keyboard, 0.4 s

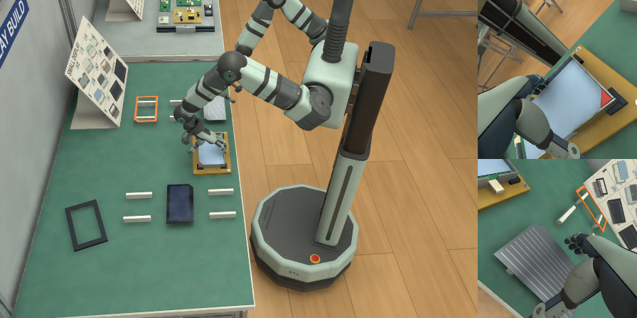R -42 1163 1428, 14 99 2, -99 14 -9, 81, tips 13 -28 93, 18 106 93, 3 106 94, -11 107 91. L -74 1180 1166, -12 99 -5, -98 -12 -17, 81, tips 11 24 95, 17 -107 92, 3 -108 93, -11 -108 90. Base. Camera 2004, 3 72 69, 100 -4 0

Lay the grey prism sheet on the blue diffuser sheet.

R> a1 f3 L> d4 r2 w1 middle 0 2 1
